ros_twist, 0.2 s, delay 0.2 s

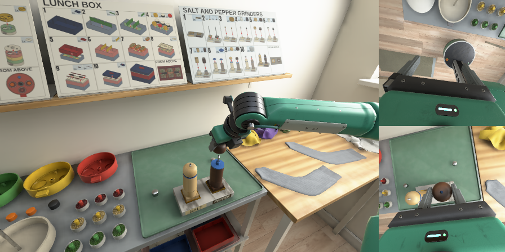R 511 -296 228, 50 0 -86, 1 -100 0, 48. L 335 383 335, 0 0 -100, 0 -100 0, 110. Base. Head -22 30. Camera 137 -33 567, 80 -32 -50, -37 -93 0

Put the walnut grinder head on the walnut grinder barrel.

right_twist: {linear: {x: -0.004, y: 0.002, z: -0.012}, angular: {x: 0.00, y: 0.00, z: 0.00}}
right_gripper: {position: 0.039}
left_twist: {linear: {x: 0.000, y: 0.000, z: 0.000}, angular: {x: 0.00, y: 0.00, z: 0.00}}
left_gripper: {position: 0.110}
cmd_vel: {linear: {x: 0.000, y: 0.000}, angular: {z: 0.00}}
head: {pan: 0.00, tilt: 0.00}
